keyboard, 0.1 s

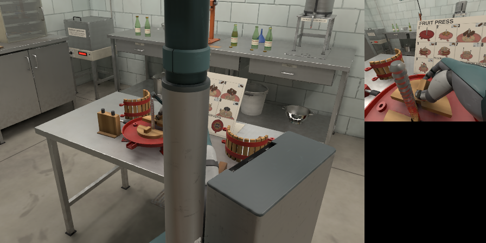R -98 606 1298, -57 72 40, 57 -1 82, 19, tips 15 23 124, 15 68 126, 7 45 62. Base. Camera 716, 0 44 90, 100 -1 0

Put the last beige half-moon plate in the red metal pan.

> f3 s1 x15
